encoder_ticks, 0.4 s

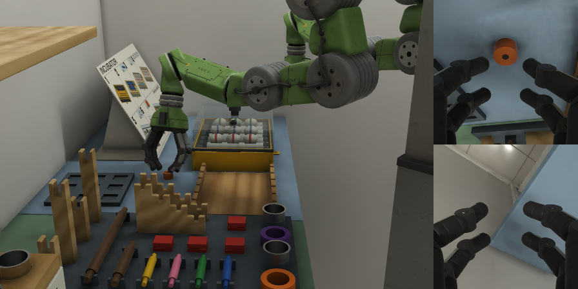R joints 13 -10 78 40 127 139 40, 511 -300 931, 0 0 -100, 28 96 0, 34, tips 18 -25 147, 18 25 147, -18 25 146, -18 -26 147. L joints 1 -17 81 33 30 -132 70, 469 285 880, -15 31 -94, -90 -44 0, 33, tips 18 24 146, 18 -25 147, -18 -24 146, -18 24 147. Torso joints 732. Base. Camera -457 1001 1363, 67 -65 -34, -70 -71 -2
2201,1935,2933,2509,3495,3625,2501,34,18,-25,147,18,25,147,-18,25,146,-18,-26,147,2065,1856,2968,2425,2389,540,2840,33,18,24,146,18,-25,147,-18,-24,146,-18,24,147,732,0,0,2048

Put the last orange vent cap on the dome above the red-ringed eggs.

2201,1935,2933,2509,3495,3625,2501,34,18,-25,147,18,25,147,-18,26,147,-18,-26,147,2064,1865,2933,2428,2365,579,2823,33,18,25,146,18,-25,147,-18,-24,146,-18,24,147,732,0,0,2048
